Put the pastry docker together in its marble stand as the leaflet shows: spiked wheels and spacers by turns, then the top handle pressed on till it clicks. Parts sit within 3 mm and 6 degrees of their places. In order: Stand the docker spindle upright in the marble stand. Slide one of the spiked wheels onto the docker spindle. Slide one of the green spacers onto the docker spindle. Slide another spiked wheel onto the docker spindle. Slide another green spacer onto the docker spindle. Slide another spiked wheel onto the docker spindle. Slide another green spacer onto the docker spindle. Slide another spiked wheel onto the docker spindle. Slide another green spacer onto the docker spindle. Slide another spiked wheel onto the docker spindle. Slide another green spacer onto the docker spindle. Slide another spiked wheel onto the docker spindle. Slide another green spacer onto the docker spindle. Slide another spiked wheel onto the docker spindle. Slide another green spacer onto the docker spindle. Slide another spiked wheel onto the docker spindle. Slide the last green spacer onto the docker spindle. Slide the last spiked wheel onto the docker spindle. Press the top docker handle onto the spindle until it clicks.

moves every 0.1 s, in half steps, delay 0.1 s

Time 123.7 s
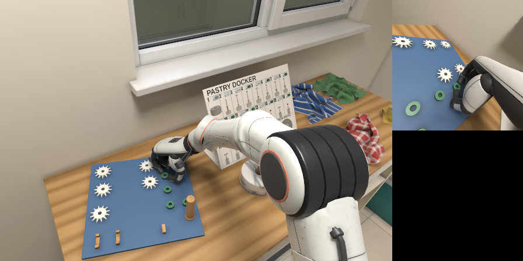C540 R480677399492599493421498561008t525545654i525586656m509561599r486557588l470557579e537557304

Ri501496499m500500496r500501496l500501497
hold
Rm500501496r499501496l500501497
hold
hold
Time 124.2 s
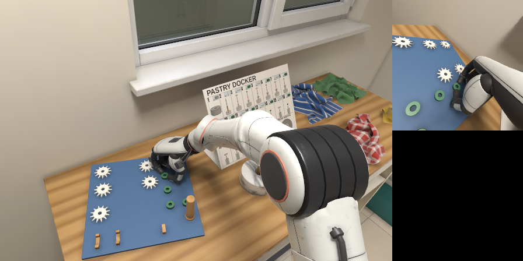C540 R480677399492599493421498561008t524545654i526586656m509561592r486558582l470558574e537557304

Rm500502498r500502498l500501498
hold
hold
Rr499502499
hold
hold
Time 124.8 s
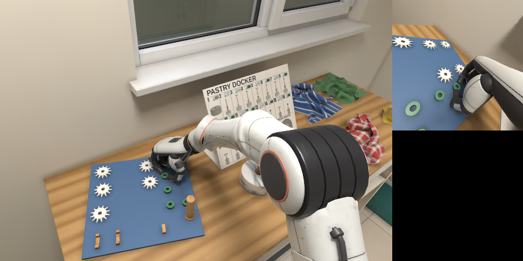C540 R480677399492599493421498561009t524545654i526586656m509564589r486561579l469559572e537557304

hold
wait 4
R502484499
R506464498
R515438499501502502500t501504499l500500501
R527424497500504500500t501502500i500497499m500500502r500499502l501499502
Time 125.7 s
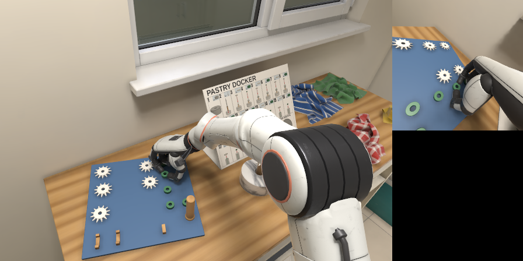C540 R480674399492599493421498561009t524545654i525586657m509564589r485561579l469560572e537556302

R548418499500508500500i500498499m500499504r500499503l501499503
R565416497498514501500i500497499m500499504r500499504l501498503
R571420497498516501500t500504499
R569422498497514499500t500504498r500500501l501500501
R573420499497514499500i501496498m500500499r500500499l501501499
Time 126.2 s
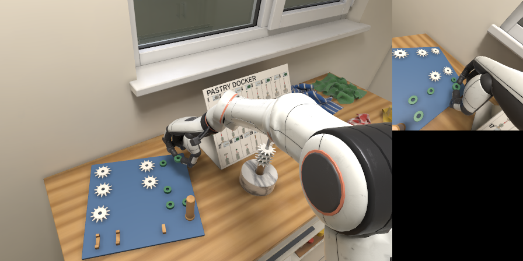C540 R493653399490599494428497569009t525544655i525586657m509563593r486560583l469558575e544546291

R571420497497516499500t501505498m500501498r500501497
R573418497497516499500m500501497l500501498
R573420497499514498500i501495498m500501497r500501497l500501498
R571422497499514498500
R571420497497516499500
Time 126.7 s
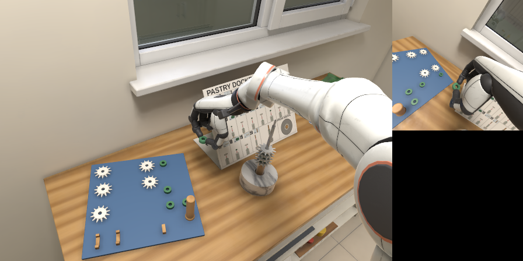C540 R513631399490599495438497579009t525545654i525586656m509564591r486561581l469559573e550539280

R573418499497516499500
R573422497497514499500
R577428497497514499500
R583438497499512498500
R594458498500508500500
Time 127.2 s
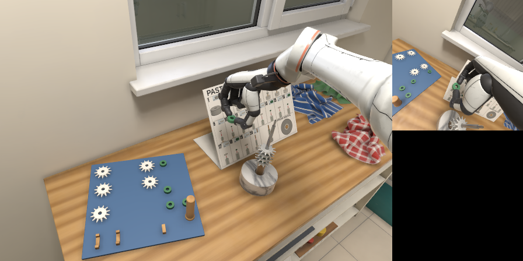C540 R533610398489599496450498587009t525545655i525586656m509564590r486561580l469559573e555536272

R600480496498504501500
R601496498
R594502498
R571504497499500498500
R546502497
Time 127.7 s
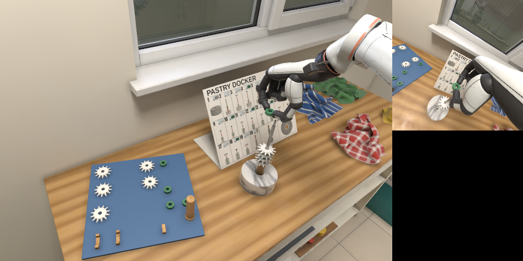C540 R559605398489599496454498589009t525545655i525586656m509564590r486561580l469559573e561537274

R520502496
Rt500504499i500497499
Rt500503499i500498499m500499503r500499502l501499502
Rm500499504r500499504l501498503
Rm500499505r500499504l501498504
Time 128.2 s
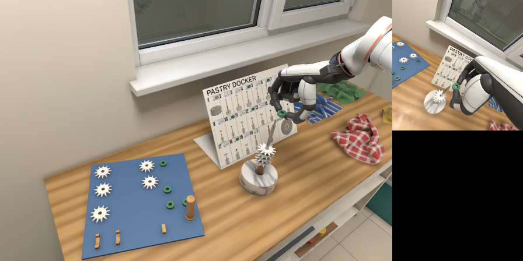C540 R566606398489599496454499589009t525545655i525586657m509564590r486561580l469559573e563537275

Rr500499503
hold
R497496499
Rm500500502r500500501l501500501
hold
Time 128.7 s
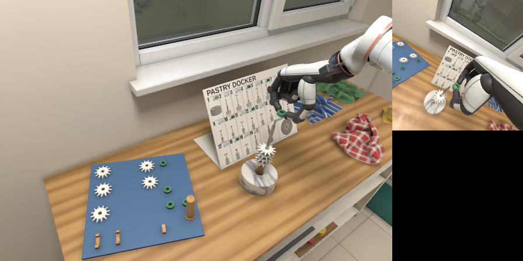C540 R565606398489599496454499589008t525545655i525586657m509563595r486559585l469557577e562537275

hold
R489502491497500499500
R478508484493500498500
R481514487495500497500
R492520494497500499500
R497524497
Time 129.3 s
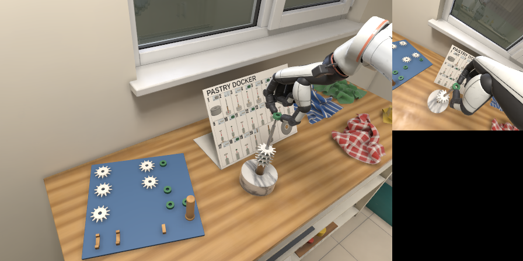C540 R562608396491599493454502589008t525545655i525586657m509562597r486559586l470557578e561537274

R499524498
R501524497
R501520497
R499510498
hold
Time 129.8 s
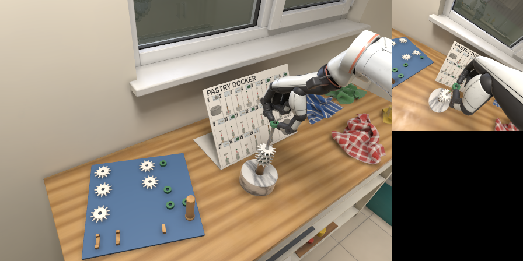C540 R562615396491599492454503589008t525545655i525586657m509562597r486559586l470557578e561537275

hold
hold
R501514497499500503500
R501534497496500508500
R502554499496500512500
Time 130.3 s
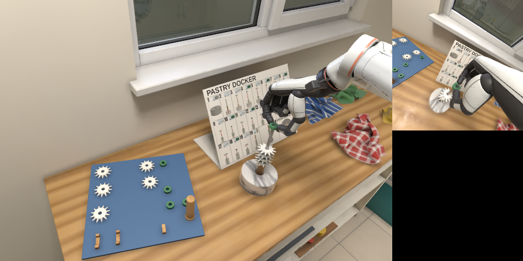C540 R562618396488599491454503589008t525545655i525586657m509562597r486559586l470557578e562538277

R502566499494500515500
R501566497494500513500
R501560497495500510500t499503499i500496499m500500499r500500499
R501542497498500507500i501496499m500500498r500500498l500501499
R501526497i501497499
